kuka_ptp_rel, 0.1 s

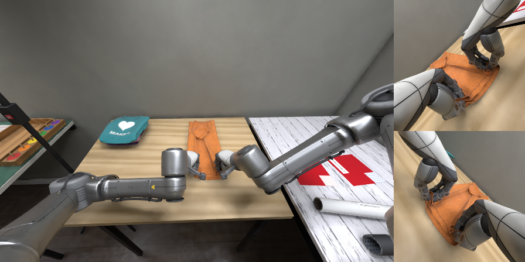R joints 86 58 -120 138 14 -59 110, 498 -121 17, 0 0 -100, 94 33 0, 0, tips 18 46 131, 24 61 133, 6 64 133, -11 64 131. L joints 46 32 -69 131 19 -95 73, 497 4 17, 0 0 -100, -95 33 0, 1, tips 18 -45 131, 24 -61 134, 6 -63 133, -11 -63 131. Torso joints 631. Base. Camera 138 -3 559, 76 -2 -65, -3 -100 0

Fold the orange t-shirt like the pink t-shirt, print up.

R: GRIP(0.5)
R: SET_thumb({thumb_x 0.8, thumb_y 1.4, thumb_z -0.3})
R: SET_index({index_x 0.0, index_y -1.1, index_z -0.1})
R: SET_middle({middle_x -0.1, middle_y -2.2, middle_z -0.1})
R: SET_ring({ring_x 0.0, ring_y -1.6, ring_z 0.0})
L: GRIP(0.0)
L: SET_thumb({thumb_x 0.0, thumb_y -0.9, thumb_z -0.7})
L: SET_index({index_x 0.1, index_y 1.2, index_z 0.3})
L: SET_middle({middle_x 0.0, middle_y 1.2, middle_z 0.0})
L: SET_ring({ring_x 0.0, ring_y 1.4, ring_z 0.0})
